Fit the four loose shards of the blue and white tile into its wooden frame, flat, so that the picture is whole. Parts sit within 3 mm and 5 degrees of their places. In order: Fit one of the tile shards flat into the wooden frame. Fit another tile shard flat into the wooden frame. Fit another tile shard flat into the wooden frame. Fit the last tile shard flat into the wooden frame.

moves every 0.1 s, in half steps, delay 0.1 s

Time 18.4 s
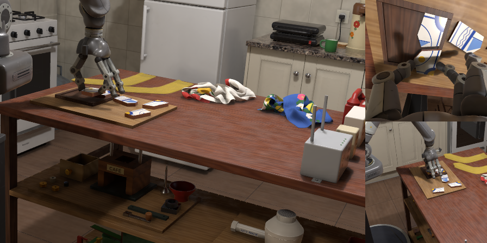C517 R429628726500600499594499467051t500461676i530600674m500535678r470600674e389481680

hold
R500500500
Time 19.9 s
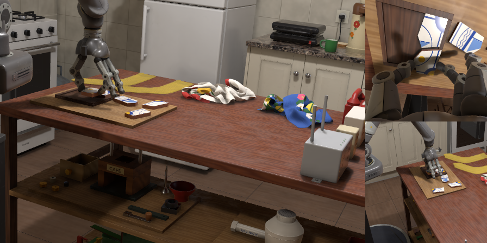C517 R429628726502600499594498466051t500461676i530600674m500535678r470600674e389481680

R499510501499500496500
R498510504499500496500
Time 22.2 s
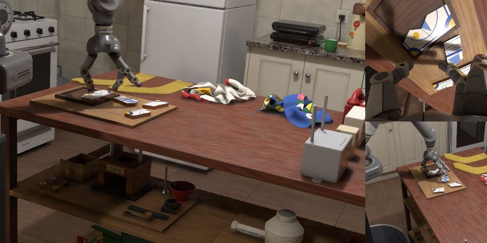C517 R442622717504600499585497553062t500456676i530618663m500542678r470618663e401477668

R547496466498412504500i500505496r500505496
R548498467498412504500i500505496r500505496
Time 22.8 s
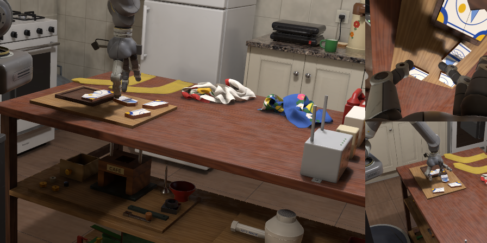C517 R458622705501600500499500600062t500456676i530624657m500542678r470624657e416478655

R547508466501414501500
R543514470501420501500
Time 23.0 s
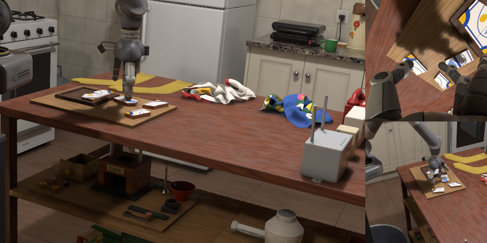C517 R464623701500600500466500594062t500456676i530624657m500542678r470624657e421480651

R538516474500432500500
R526524481500452500500
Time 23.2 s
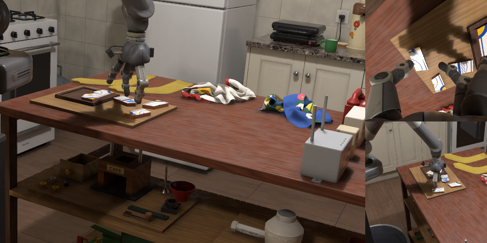C517 R468624698499600501440499580062t500456676i530624657m500542678r470624657e426482648

R515530489500472500500
R506522495500486500500
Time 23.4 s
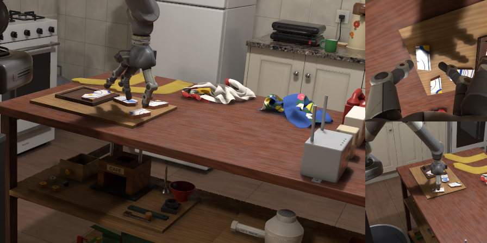C517 R471627696499600501428499570062t500456676i530624657m500542678r470624657e429484647

R503510497
hold
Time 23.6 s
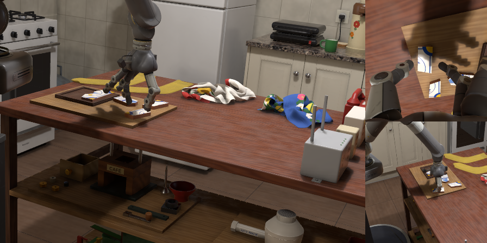C517 R471629696499600501425498567062t500456676i530624657m500542678r470624657e430485647

hold
hold
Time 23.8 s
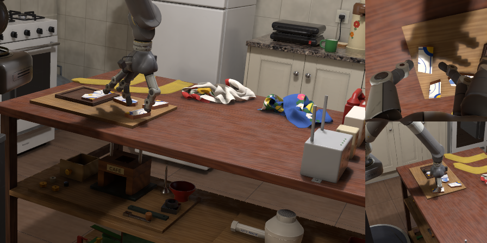C517 R471629695499600501426499567062t500456676i530624657m500542678r470624657e430485647

R500510500t500505500m500495500
R500522500
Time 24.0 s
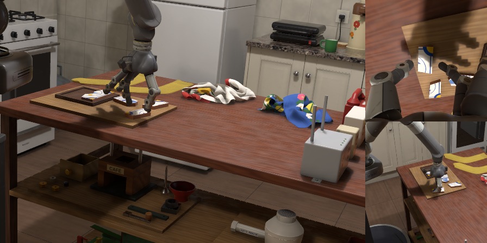C517 R471630695499600501426499567061t500457676i530624657m500541678r470624657e430485648

R500526500t500505500m500495500
R500524500m500496499
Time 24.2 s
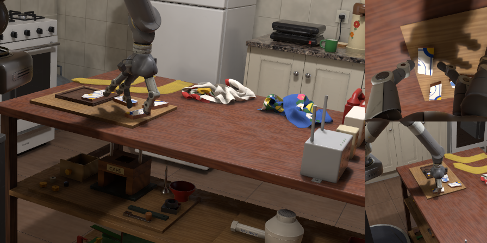C517 R472633695499600501426499567054t500460676i530624657m500538678r470624657e432487649

R500516500t500506499i500496503m500491498r500496503
Rt500502500i500500499m500497500r500500499
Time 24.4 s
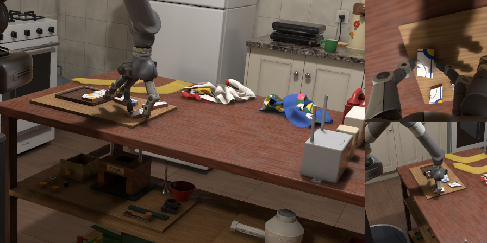C517 R472635695499600501426499567048t500462676i530623658m500534677r470623658e433488649

Ri500501499m500502501r500501499
Rt500499500i500503498m500504501r500503498
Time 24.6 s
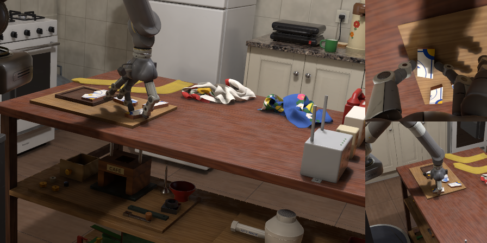C517 R472635696499600501426499567046t500463676i530623658m500533678r470623658e433488649

Rt500499500
hold
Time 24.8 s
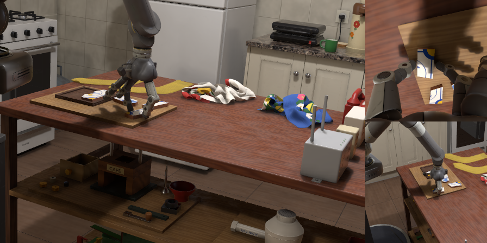C517 R472635695499600501426499567049t500463676i530625656m500535678r470625656e433488649

Rt500504500m500496500
Rt500512500m500488500
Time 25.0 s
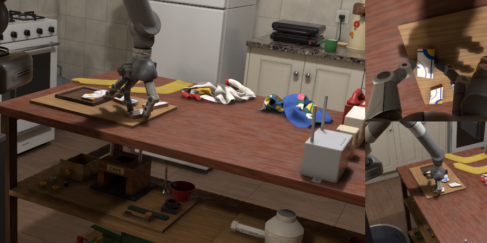C517 R472635695499600501426499567048t500463676i530625657m500535678r470625657e433488649

Rt500503500i500499501m500495499r500499501
Ri500499500m500498500r500499500
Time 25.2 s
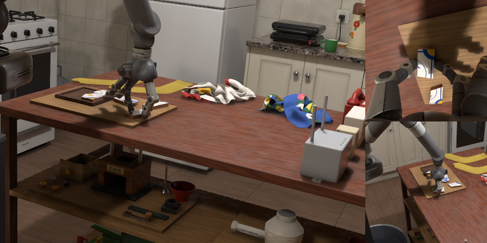C517 R472635695499600501426499567039t500468676i530625657m500530678r470625657e433488649

Rt500503499m500494498
Rt500508498i500497503m500488497r500497503
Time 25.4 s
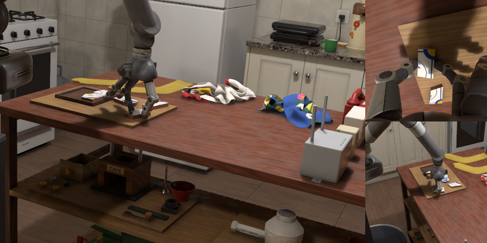C517 R472635695499600501426499567039t500467676i530621660m500530678r470621660e433488649

R500498500t500512497i500495504m500483495r500495504
R499482501500502500500i500493505r500493505
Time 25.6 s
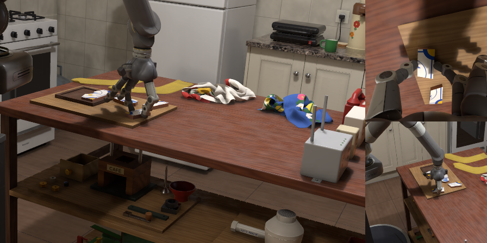C517 R472635695499600501426499567037t500468676i530619662m500528678r470619662e433488649

R494462508500506500500t500511497i500492506r500492506
R477446529500520500500i500492505r500492505
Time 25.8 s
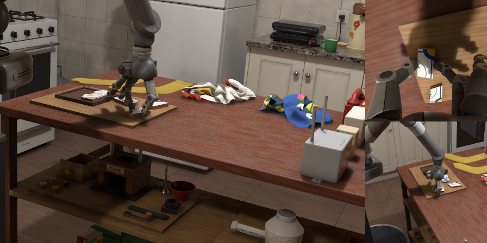C517 R471631696499600501427499568036t500468676i530613666m500528678r470613666e430485649

R456442553500536500500i500492505r500492505
R438452578500550500500i500492505r500492505
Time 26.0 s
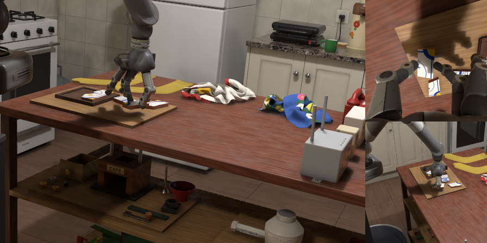C517 R467625702499600501437499578036t500468676i530608670m500528678r470608670e425482651

R426466591500558500500i500492505r500492505
R422478595500564500500
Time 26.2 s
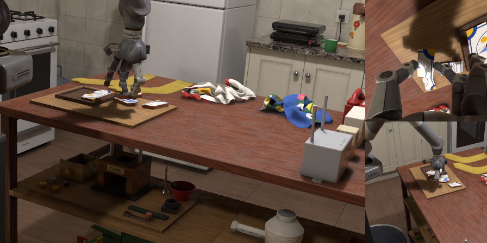C517 R459621712500600501456499590036t500468676i530604672m500528678r470604672e419480656

R420486597500566500500
R421492598500564500500
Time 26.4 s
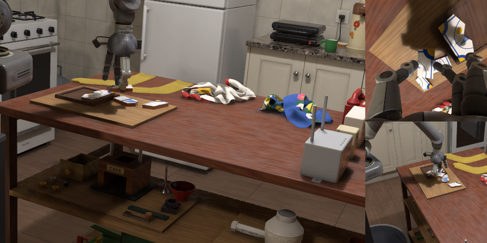C517 R450619722500600501479499598036t500468676i530601674m500528678r470601674e413480663

R420496599500564500500
R420502597501566501500
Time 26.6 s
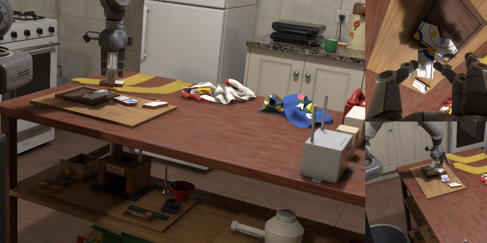C517 R441619733500600501504499600036t500468676i530600674m500528678r470600674e408481670

R422506595501564501500e462522559
R432516583501556501500e467526556
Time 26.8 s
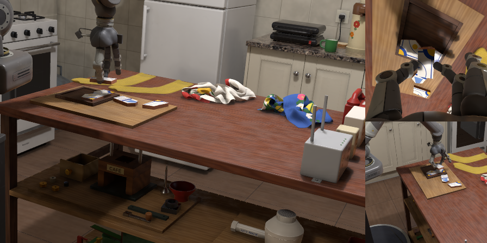C517 R432620744500600501528499596036t500468676i530600674m500528678r470600674e403483677

R444526569501546499500e470528554
R464534544501530499500
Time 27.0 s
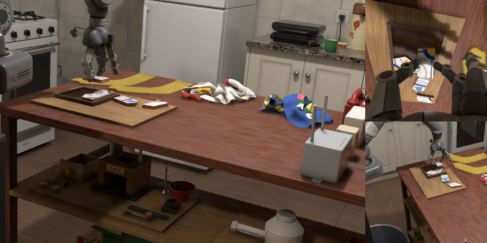C517 R426622752500600501546499589036t500468676i530600674m500528678r470600674e400486683

R483534520503514500500
R497524506
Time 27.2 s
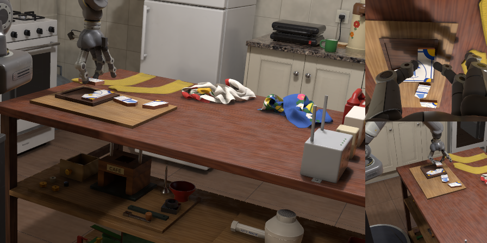C517 R424627754501600501551499586036t500468676i530600674m500528678r470600674e399489686

R500510500
R500502500500500500500
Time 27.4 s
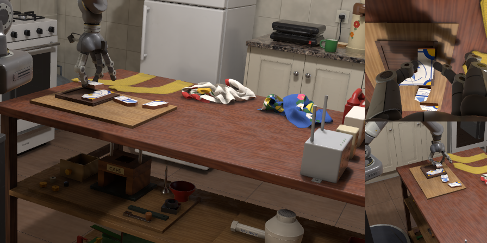C517 R424628754500600502551498586036t500468676i530600674m500528678r470600674e399490687

hold
hold
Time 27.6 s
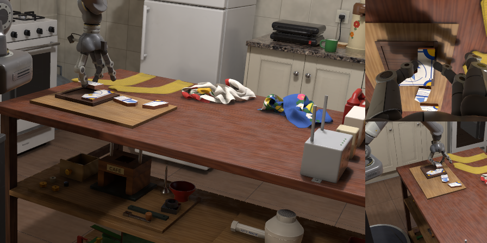C517 R424628755501600501551499586036t500468676i530600674m500528678r470600674e399490687

hold
hold
R499502499497502500500
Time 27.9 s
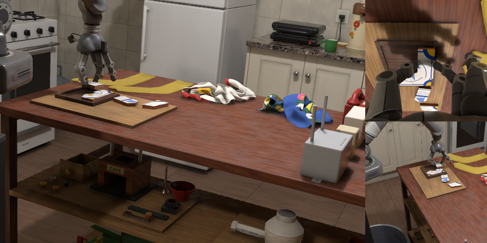C517 R424628754501600501551499586036t500468676i530600674m500528678r470600674e399490687

R499508499496502498500
R499512499500500497500
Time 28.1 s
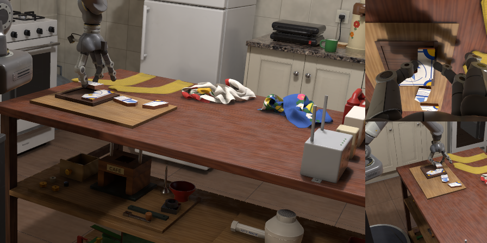C517 R424628754501600500552500585036t500468676i530600674m500528678r470600674e399491688

R499510496506500495500
R500506492510500493500
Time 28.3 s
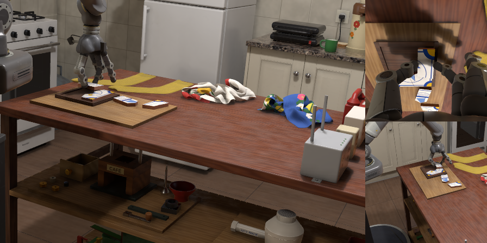C517 R424630754502600501552498586036t500468676i530600674m500528678r470600674e398490688

R500504492510500493500
R500508494
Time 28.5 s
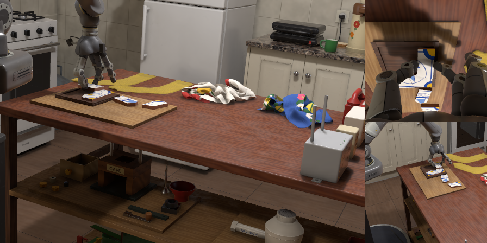C517 R424631753505600505552493585036t500468676i530600674m500528678r470600674e397489687

R501510499
R501508499
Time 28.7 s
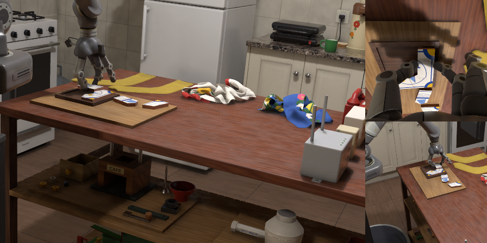C517 R423631753506600506552492585036t500468676i530600674m500528678r470600674e397489687

R501504499
hold
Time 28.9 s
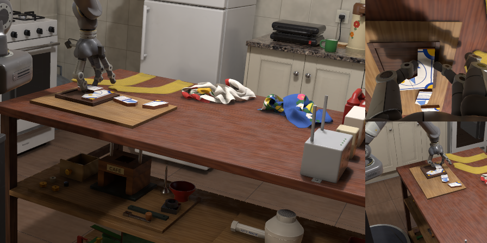C517 R423632753506600506552492585036t500468676i530600674m500528678r470600674e397489688

hold
hold
R501494499
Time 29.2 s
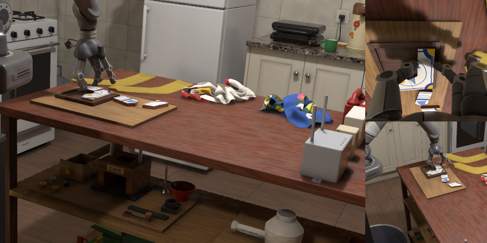C517 R423632753506600506552492585036t500468676i530600674m500528678r470600674e397489688

R501490499500502500500
R501496499
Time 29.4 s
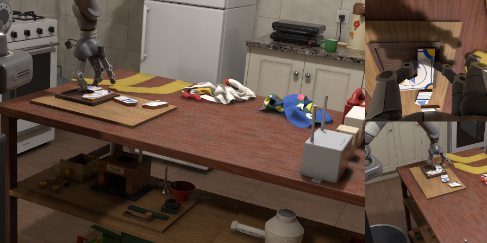C517 R424632753506600506552492585036t500468676i530600674m500528678r470600674e397489687

R501504499
R501506499
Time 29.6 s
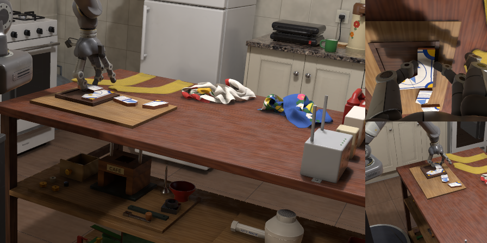C517 R424632753506600506552492585036t500468676i530600674m500528678r470600674e397489687

R501504499
hold
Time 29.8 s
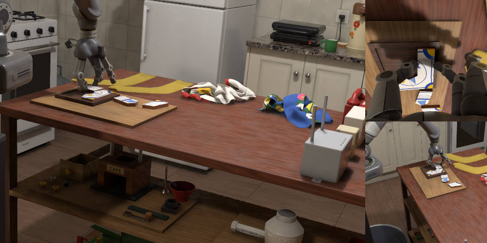C517 R424632753506600506552492585036t500468676i530600674m500528678r470600674e397489687

hold
R500502500t500508498i500499500m500488497r500499500
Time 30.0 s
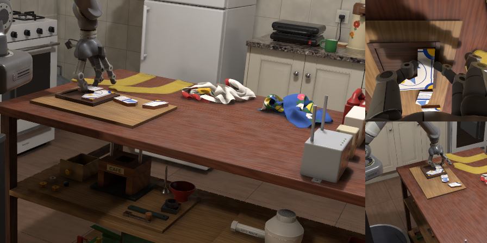C517 R424632753506600506552492585036t500468676i530600674m500528678r470600674e397489688

Rt500503499m500496499
Rt500499500i500501500m500501500r500501500
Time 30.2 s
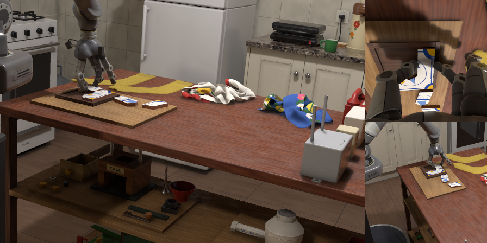C517 R424633753506600506552492585037t500468676i530599675m500528678r470599675e397490688

R500494500t500498500i500501500m500502500r500501500
R504478496t500496500m500503500
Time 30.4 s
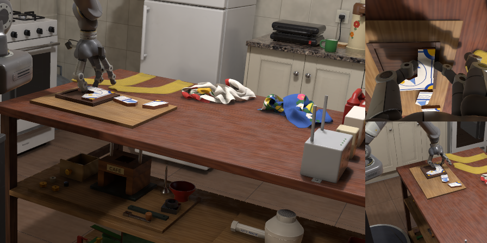C517 R424633753506600506553492585039t500467676i530601674m500530678r470601674e397489687

R515464489500502500500t500495500m500504500
R545460473499508501500t500492500i500512493m500509500r500512493
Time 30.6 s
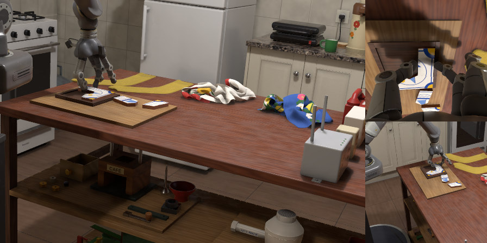C517 R425630753506600506553492585042t500466676i530600675m500531678r470600675e397487685

R577466454497514506500t500493500i500513492r500513492
R601480441495518507500i500511493r500511493
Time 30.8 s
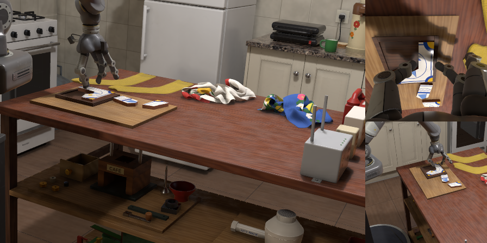C517 R430625749505600505556493583051t500462676i530607671m500536678r470607671e400485681

R608492435497520506500i500512490r500512490
R599502440496518504500m500501500
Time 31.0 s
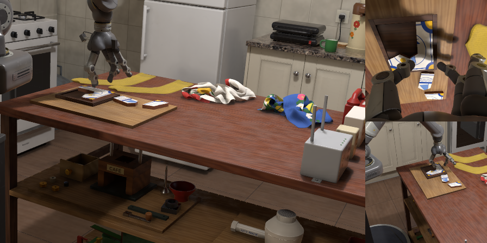C517 R442624742503600504562495578057t500459676i530613667m500539678r470613667e406485678

R585512448496516504500
R558524466497510503500i500506495r500506495
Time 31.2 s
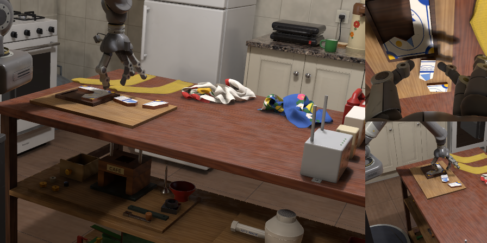C517 R453624736502600502567497574058t500458676i530620661m500540678r470620661e411487676

R532530482499506501500
R513522494
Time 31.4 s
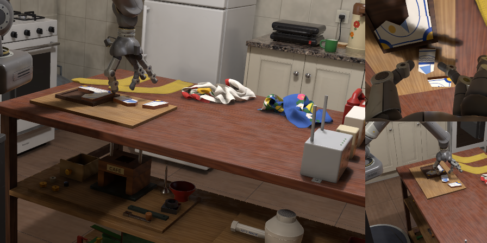C517 R458627732500600501569499572058t500458676i530623658m500540678r470623658e414489677

R503510497
hold
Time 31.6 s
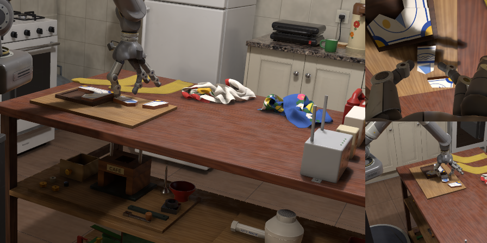C517 R459629732500600501570499571058t500458676i530625657m500540678r470625657e415490677

hold
hold
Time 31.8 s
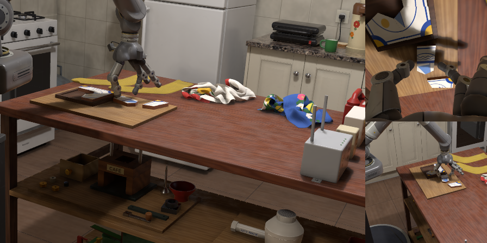C517 R459629732500600501570499571058t500458676i530625657m500540678r470625657e415490677

R499512501
R499522501
